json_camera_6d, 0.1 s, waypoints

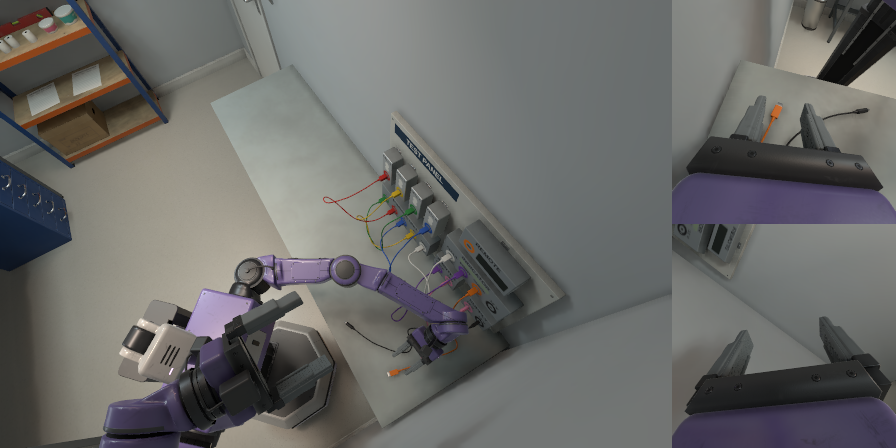R -38 145 439, 86 -42 28, -35 -90 -26, 94. L 207 425 1038, -59 69 41, -54 -72 43, 50. Base. Camera 1235, -12 -45 -89
{"right": {"position": [-0.038, 0.145, 0.439], "rotation": [-0.363, -0.129, 0.923, -0.354, -0.897, -0.264], "gripper": 0.094}, "left": {"position": [0.207, 0.425, 1.038], "rotation": [-0.597, -0.034, -0.802, -0.541, -0.721, 0.433], "gripper": 0.050}, "base": [0.000, 0.000, 0.000]}

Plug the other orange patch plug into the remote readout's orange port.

{"right": {"position": [-0.037, 0.145, 0.440], "rotation": [-0.366, -0.124, 0.922, -0.351, -0.900, -0.260], "gripper": 0.094}, "left": {"position": [0.219, 0.439, 1.068], "rotation": [-0.635, 0.052, -0.770, -0.578, -0.693, 0.430], "gripper": 0.050}, "base": [0.000, 0.000, 0.000]}
